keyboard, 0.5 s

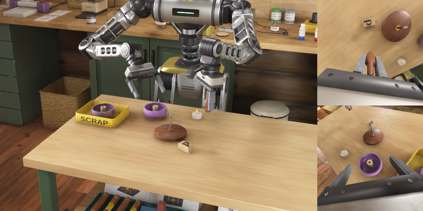R -36 721 1769, 40 62 -68, -86 0 -51, 110. L 172 673 1531, 0 100 0, -36 0 93, 25. Camera 815, 0 40 92, 100 0 0

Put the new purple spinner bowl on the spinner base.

R> d6 f5 s1 q1 L> x6
